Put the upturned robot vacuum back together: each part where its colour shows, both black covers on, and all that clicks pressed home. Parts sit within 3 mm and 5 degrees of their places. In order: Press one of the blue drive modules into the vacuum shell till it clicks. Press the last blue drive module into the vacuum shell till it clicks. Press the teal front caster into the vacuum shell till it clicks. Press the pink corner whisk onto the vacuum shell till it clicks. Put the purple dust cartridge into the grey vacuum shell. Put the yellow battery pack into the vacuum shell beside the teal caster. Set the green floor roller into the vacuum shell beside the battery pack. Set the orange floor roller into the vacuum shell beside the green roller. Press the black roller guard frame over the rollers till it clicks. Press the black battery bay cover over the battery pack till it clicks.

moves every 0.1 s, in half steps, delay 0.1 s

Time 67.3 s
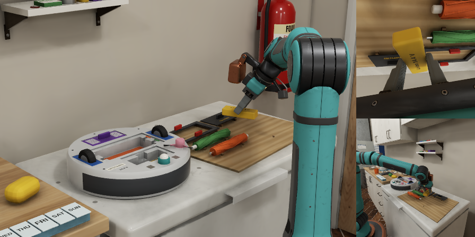C519 R544641702451584521462501408037

R407460379498450501500
R405464377498450501500
R406466377499450502500
R407470374500450502500
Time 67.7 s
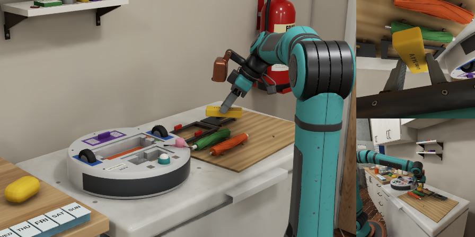C519 R530635684447584508486500401037

R408472375500450502500
R406476374500450500500
R407478374498450500500
R406482376498450500500
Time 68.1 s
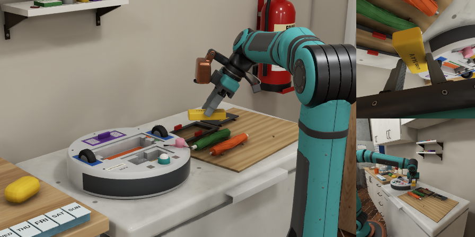C519 R516631665447584494512501401037

R407484375498450502500
R408488376500450502500
R409492376499450502500
R409494374500450500500
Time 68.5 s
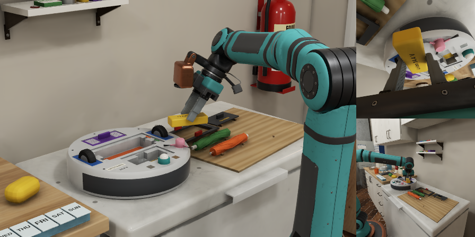C519 R501630647450584481537500407037

R408500375500450500500
R409506375497450501500
R411516380497452501500
R419526388497458501500
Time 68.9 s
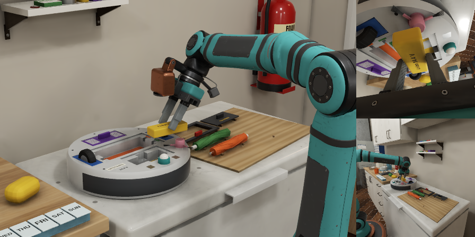C519 R488630629457585469559500419037

R435538411499470502500
R455542436499482502500
R474534464
R487520482
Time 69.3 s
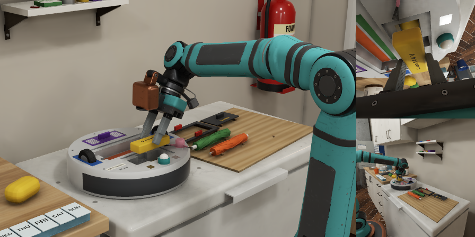C519 R478636615463584462571500430037

hold
hold
hold
hold
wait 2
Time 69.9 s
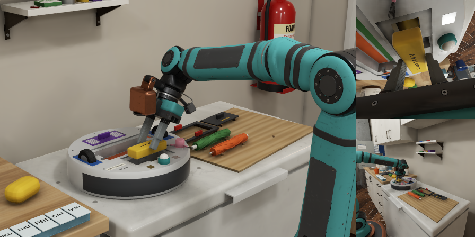C519 R477638614463584461572500430037

R501498499
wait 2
R503510500
R503520500499502501500
R503532500
R501538499
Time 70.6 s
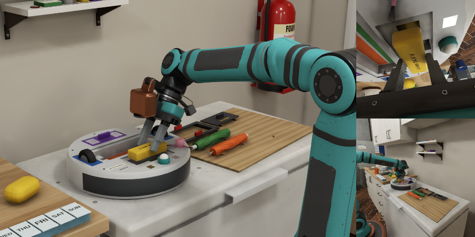C519 R477640614462584461572499430037

R501540499
R501540499
R501528499
hold
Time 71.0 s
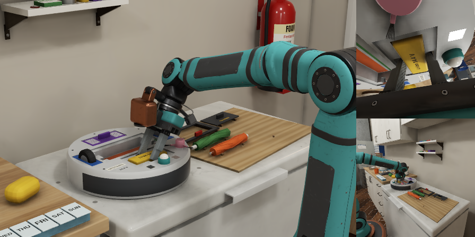C519 R477646614462584461571500430037

R501504499
hold
hold
R501500499497500500510
R501500499497500500507
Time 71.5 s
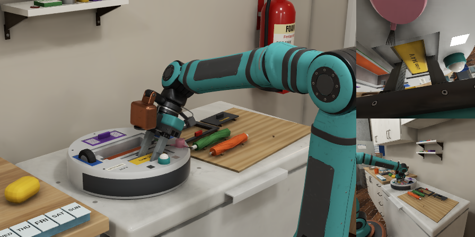C519 R477647614462584461571500430037

hold
hold
hold
hold
R501476499
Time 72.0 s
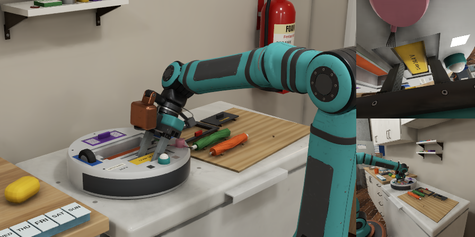C519 R477648614462583460571499430044

R503456500
R511434511503500500500
R522428528506498497500
R545438563511498492500
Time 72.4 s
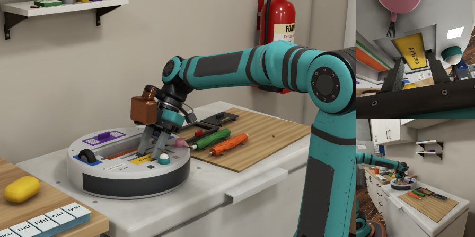C519 R477643615462584460571499430044

R566452593516496485500
R583472617522496479500
R593488628524494476500
R596502632526494475500
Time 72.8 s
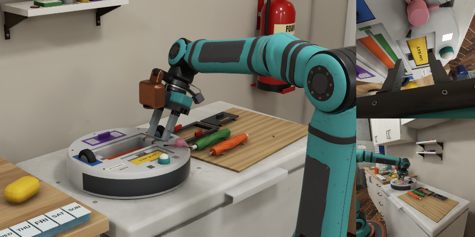C519 R485635626468588465572499431044

R598512633528494474503
R598522635528494474500
R599526635529494476500
R596534634530494476500
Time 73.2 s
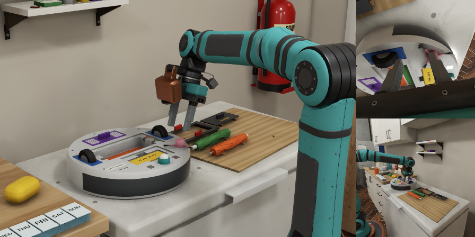C519 R499636646480595477574499433047

R596538632530494476500
R593548628529496475500
R587554620526496478500
R570558598520496483500
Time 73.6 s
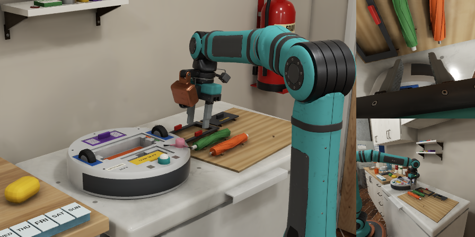C519 R514642667492599491576500435047

R552556571514496488500
R532540541
hold
R507508505
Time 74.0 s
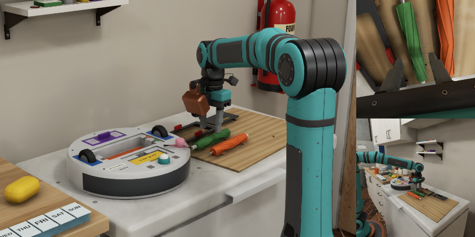C519 R523650680499600498577500437047

hold
hold
hold
hold
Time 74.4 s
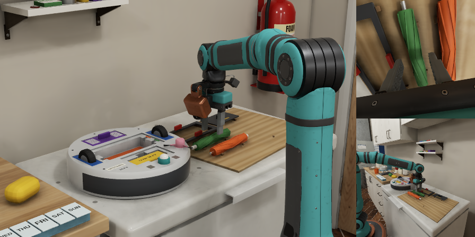C519 R524652681500600499577500437047

hold
hold
R497496497
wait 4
R500510497
R500522497500502500500
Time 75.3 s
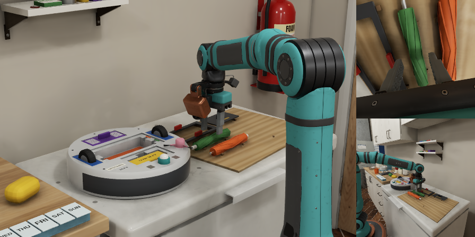C519 R523652681500600500577500437047

R500530497
R500528497
R500518497
hold
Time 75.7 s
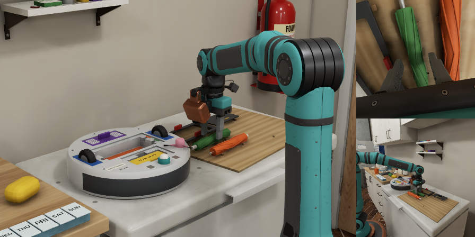C519 R523656681500600499577500436047

hold
R502500499503500500497
hold
R500498497502500499497
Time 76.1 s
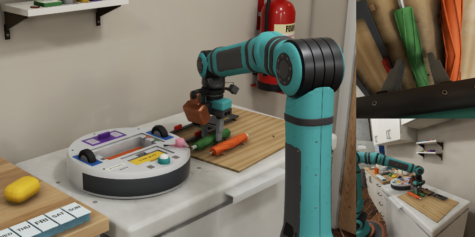C519 R523657681500600500577500436044

R500498497500500500500
R500498497500500500497
hold
R500496497500500500497
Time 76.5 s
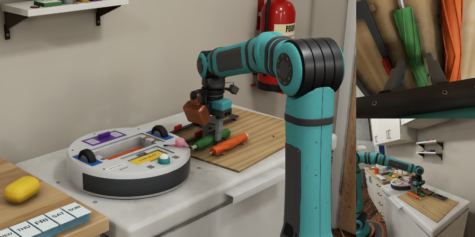C519 R523657681500600500577500436038

hold
R499496498500500500497
hold
R500498497500500500497
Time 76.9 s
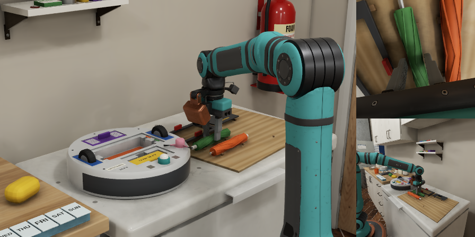C519 R523657681500600500577500436032

R500498497
R500498497500500500497
hold
R500498497500500500497
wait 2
R500486497
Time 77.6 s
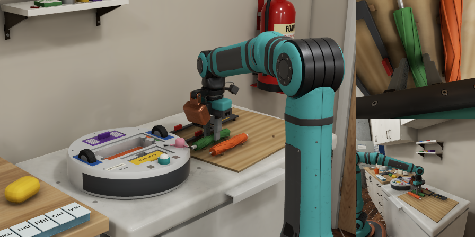C519 R523657681500600500577500436028

R500474497
R495448494
R486426486
R466404468
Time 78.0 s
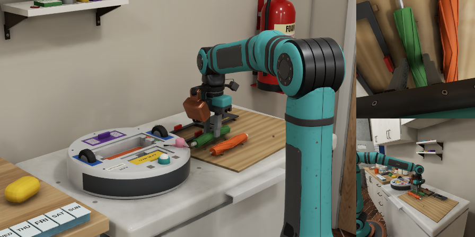C519 R523653680500600500577500436028

R447392448500502500500
R426394429
R411406415500504500500
R399422408500504500500
